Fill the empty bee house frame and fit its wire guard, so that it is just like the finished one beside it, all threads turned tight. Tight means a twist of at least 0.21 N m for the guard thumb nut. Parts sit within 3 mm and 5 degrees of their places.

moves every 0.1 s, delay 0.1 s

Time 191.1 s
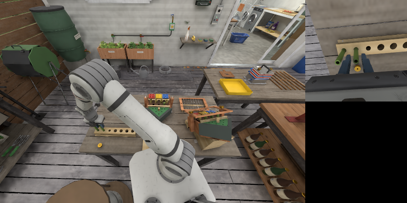C550 R405674335500600500600500497028e460547307 E483550

hold
hold
hold
hold
hold
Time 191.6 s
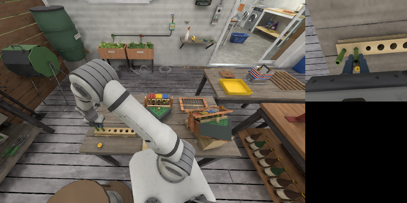C550 R405674335500600500600500497014e460547307 E483550

hold
R500500500500500500495
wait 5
R500492500
R500482500
R502468500
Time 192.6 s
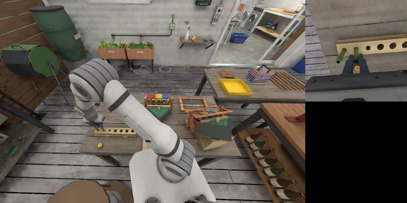C550 R405671335500600500600500497014e462545306 E483550

R506460502
R517463508
R529472514
R540483520
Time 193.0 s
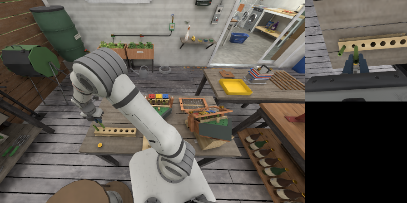C550 R410658337500600500600500497014e469538304 E483550

R547490524
R550493525
R551493525
R551493524
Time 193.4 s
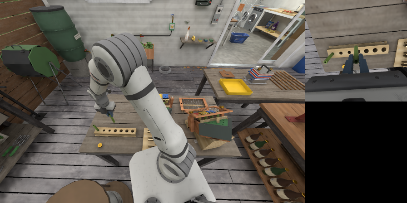C550 R429653347500600500600500497014e481531306 E483550

R550493524
R550493525
R550494525
R550494525
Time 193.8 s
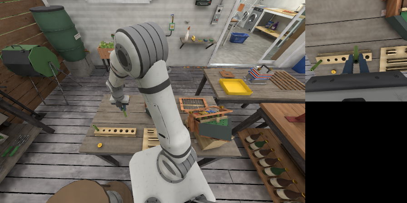C550 R451650357500600500600500497014e493526308 E483550

R550493525
R551493525
R551493525
R550493524
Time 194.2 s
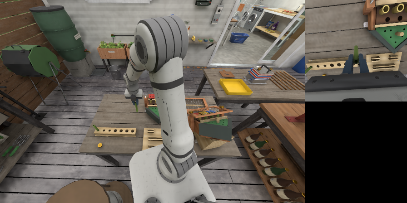C550 R472647368500600500600500497014e504524310 E483550

R550493524
R550493525
R550493525
R550494525
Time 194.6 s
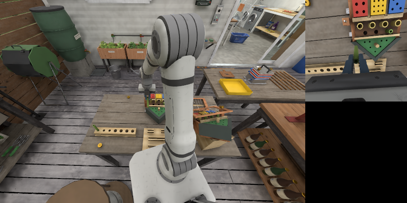C550 R493645378500600500600500497014e513523312 E483550

R547497524
R538508519
R526519513
R513522508
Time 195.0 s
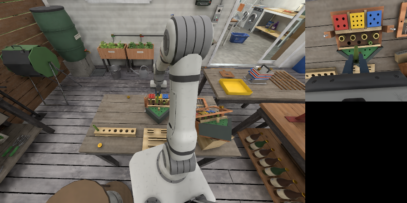C550 R511646386500600500600500497014e519525317 E483550

R504519503
R500511500
hold
hold
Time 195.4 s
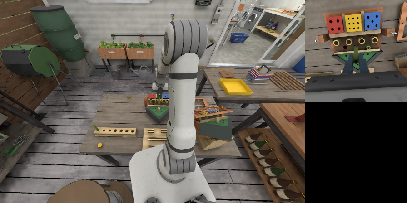C550 R513652388500600500600500497014e520528323 E483550

R500501500
R500503500
R500506500
R500508500
R500513500
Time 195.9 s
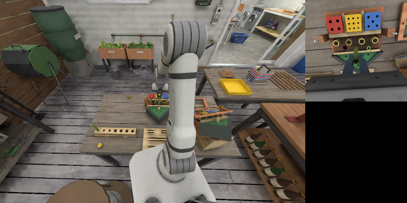C550 R513654388500600500600500497014e520528324 E483550

R500517500
R500523500
R500527500
R500528500
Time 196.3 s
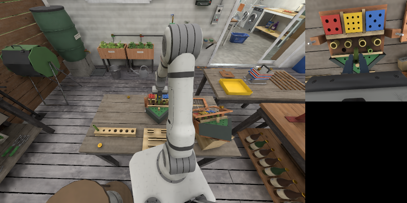C550 R513661388500600500600500497014e520531328 E483550

R500526500
R500521500
R500514500
R500506500
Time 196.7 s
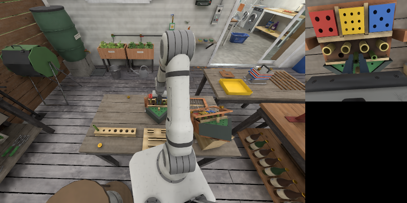C550 R513672388500600500600500497014e519537336 E483550

hold
hold
R500500500500500500510
R500500500500500500508
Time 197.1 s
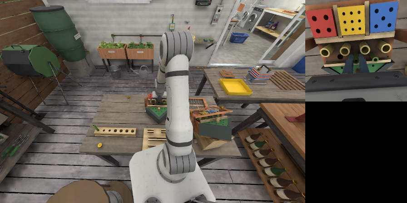C550 R513673388500600500600500497014e519538337 E483550

hold
hold
R500495500
R500488500
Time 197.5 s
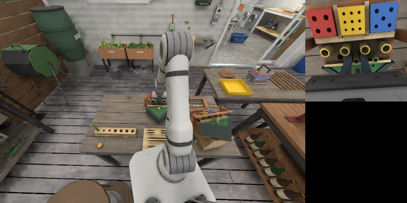C550 R513673388500600500600500497022e519538337 E483550

R498478499
R495469497
R485469493500500500506
R472479487
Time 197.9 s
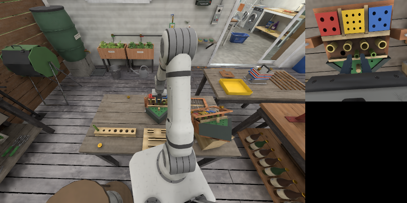C550 R512665387500600500600500497022e519533331 E483550

R461490483
R454498479
R450502477
R449503477
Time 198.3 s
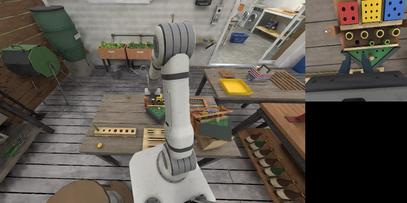C550 R497659381501600500600499497028e512529324 E483550

R449503478
R450502478
R450502478
R449503477
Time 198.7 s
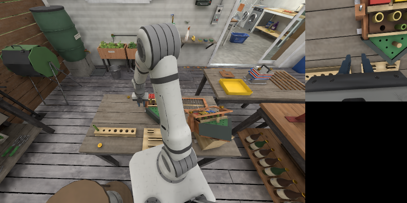C550 R476661371501600500600499497028e502529320 E483550

R449503477
R450503478
R450502478
R449502477
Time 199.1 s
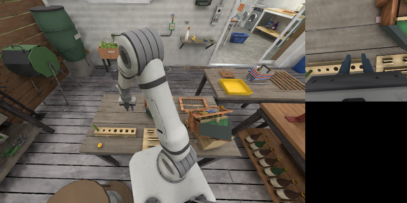C550 R454662362501600500600499497028e491531316 E483550

R449502478
R449503478
R450503478
R450502477
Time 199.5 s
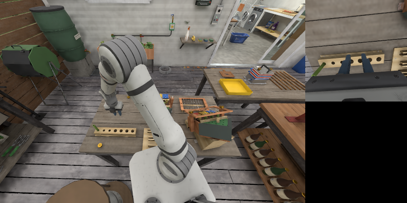C550 R430663351501600500600499497028e477536311 E483550

R450502477
R450503477
R451503478
R453502480
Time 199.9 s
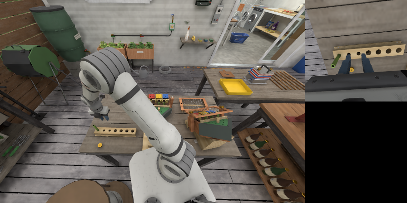C550 R412664343501600500600499497028e468541308 E483550

R461501483
R473501488
R485501493
hold
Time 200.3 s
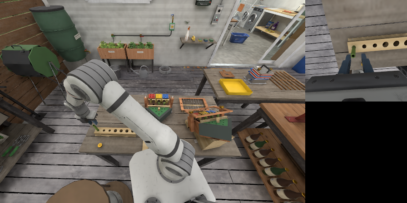C550 R395665336501600500600499497028e459547305 E483550

hold
hold
R500504500
R500510500
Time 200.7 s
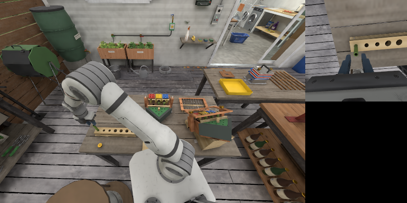C550 R394665335500600500600500497028e458547305 E483550

R500516500
R500519500
R500517500
R500513500
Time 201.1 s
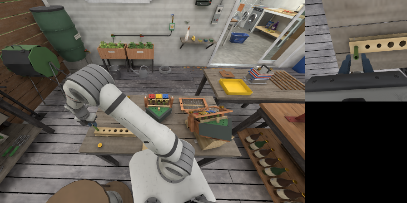C550 R394671335500600500600500497028e456550306 E483550

R500506500
hold
hold
R500500500500500500482
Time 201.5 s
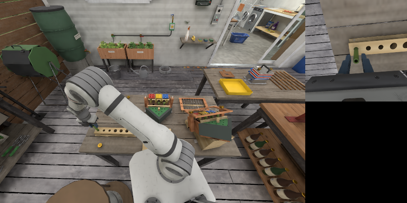C550 R394674335500600500600500497028e455552306 E483550

hold
hold
hold
hold
hold
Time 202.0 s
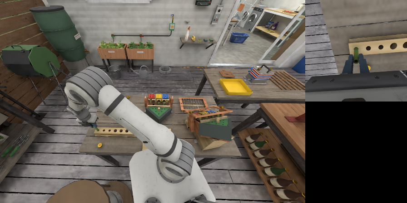C550 R394674335500600500600500497014e455552306 E483550

hold
R500500500500500500495
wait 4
R500492500
R501482500
R502468500
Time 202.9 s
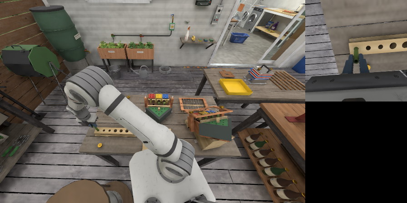C550 R394672335500600500600500497014e455552306 E483550

R505460502
R516463508
R530472515
R541482520
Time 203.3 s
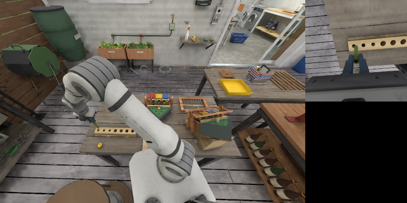C550 R398658337500600500600500497014e463543304 E483550

R547489523
R549493524
R550494525
R551493525
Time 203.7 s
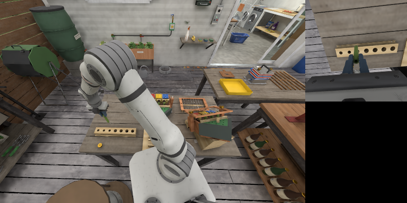C550 R418653347500600500600500497014e475535307 E483550

R550493525
R550493525
R550493525
R550493525
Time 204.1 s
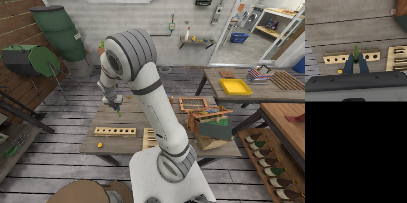C550 R439650357500600500600500497014e487530309 E483550

R550493525
R550493524
R550493524
R550493525
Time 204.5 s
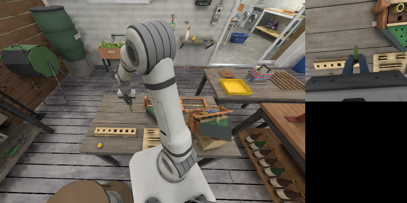C550 R461647368500600500600500497014e498526311 E483550

R550493525
R550493525
R550493524
R550494525
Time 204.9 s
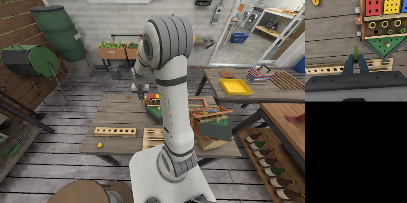C550 R482644378500600500600500497014e508525313 E483550

R547497524
R537508519
R526518513
R513522507
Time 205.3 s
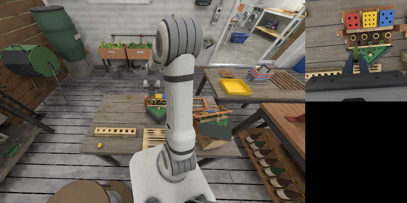C550 R500646387500600500600500497014e515526318 E483550

R505519502
R500511500
hold
hold
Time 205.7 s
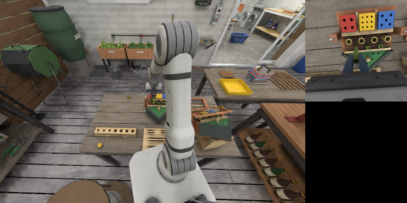C550 R502652388500600500600500497014e515529323 E483550

hold
R500501500
R500504500
R500506500
R500508500
R500512500
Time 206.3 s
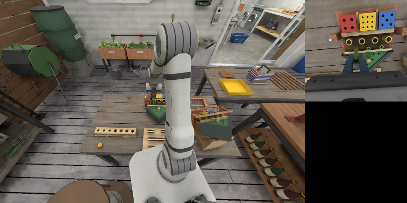C550 R502654388500600500600500497014e515529324 E483550

R500517500
R500523500
R500527500
R500529499
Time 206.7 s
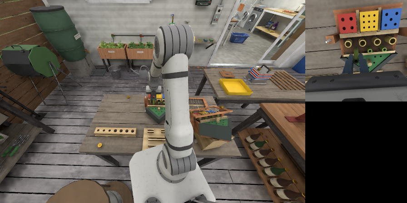C550 R502661388500600500600500497014e514532329 E483550

R500527500
R500520500
R500513500
R500507499
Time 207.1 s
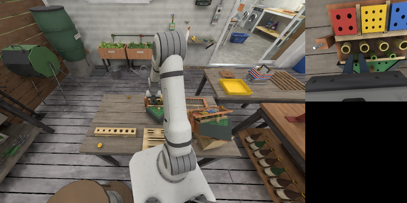C550 R502672388500600500600500497014e513537335 E483550

R500502500
hold
hold
R500500500500500500510
R500500500500500500508
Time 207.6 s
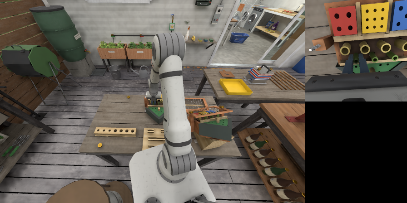C550 R502673388500600500600500497014e512538337 E483550

hold
hold
R500496500
R500489500
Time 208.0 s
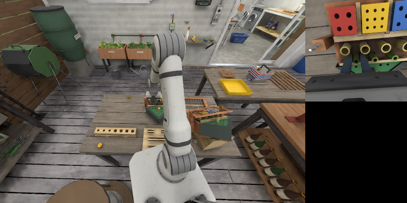C550 R502673388500600500600500497022e512538337 E483550

R502478500
R506467501
R516466502500500500540
R531474505500500500540
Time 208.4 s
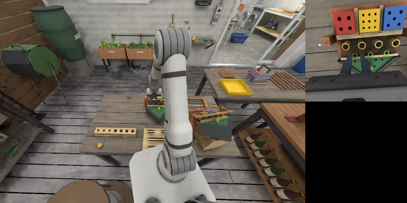C550 R504663389500600500600500498022e514534331 E483550

R544484507500500500540
R551491508500500500540
R553494508500500500540
R554496508500500500540
